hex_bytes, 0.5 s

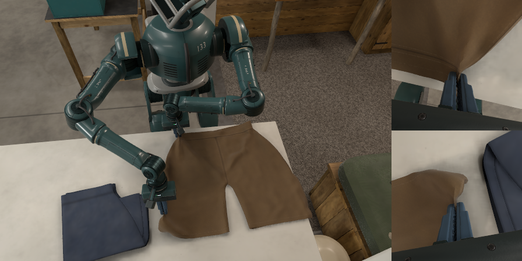R -113 1017 371, 9 94 -32, -99 6 -10, 3. L -76 1055 728, 6 100 0, -99 6 -11, 5. Base. Camera 1086, 0 82 58, 100 0 0

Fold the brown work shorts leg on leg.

89F6DA5747E87FF7F5F467FD7A16EF7C47F8801FBA800800800
